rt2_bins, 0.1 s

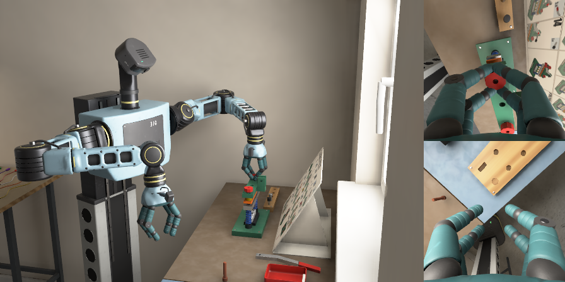R 443 -277 991, 16 -6 -98, -34 -94 1, 31, tips 19 -24 131, 19 24 131, -19 24 131, -19 -24 131. L 347 351 954, -1 0 -100, 98 18 -1, 0, tips 21 4 129, 19 -9 130, -19 -2 128, -19 9 130. Base. Camera 1299 -1157 1581, -59 77 -26, 80 60 -2

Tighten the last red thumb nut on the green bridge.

0 128 128 128 128 128 128 182 128 128 128 128 128 128 128 128 128 128 128 128 128 128 128 128 128 113 255 128 124 125 128 133 124 128 133 124 128 123 123 128 128 128
